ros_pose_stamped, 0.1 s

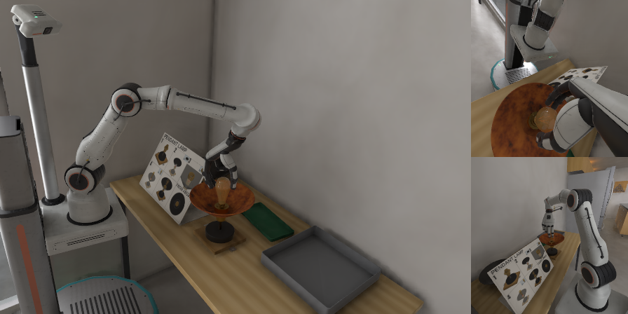R 516 -256 257, 11 -20 -97, -49 84 -23, 71, tips 21 20 177, 34 112 178, 9 112 178, -14 57 94, -30 55 84. Camera -58 -1252 905, 48 77 -42, 86 -50 8
pose: {position: {x: 0.5161, y: -0.2556, z: 0.2568}, orientation: {x: -0.257, y: 0.959, z: -0.113, w: 0.028}}
gripper: {position: 0.0707}
thumb: {thumb_x: 0.0212, thumb_y: 0.0203, thumb_z: 0.1768}
index: {index_x: 0.0341, index_y: 0.1123, index_z: 0.1783}
middle: {middle_x: 0.0091, middle_y: 0.1123, middle_z: 0.1781}
ring: {ring_x: -0.0137, ring_y: 0.0574, ring_z: 0.0937}
little: {little_x: -0.0299, little_y: 0.0553, little_z: 0.0843}

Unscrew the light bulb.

pose: {position: {x: 0.5160, y: -0.2553, z: 0.2567}, orientation: {x: -0.258, y: 0.959, z: -0.113, w: 0.029}}
gripper: {position: 0.0629}
thumb: {thumb_x: 0.0212, thumb_y: 0.0253, thumb_z: 0.1768}
index: {index_x: 0.0341, index_y: 0.1073, index_z: 0.1783}
middle: {middle_x: 0.0091, middle_y: 0.1073, middle_z: 0.1781}
ring: {ring_x: -0.0138, ring_y: 0.0575, ring_z: 0.0939}
little: {little_x: -0.0295, little_y: 0.0553, little_z: 0.0842}
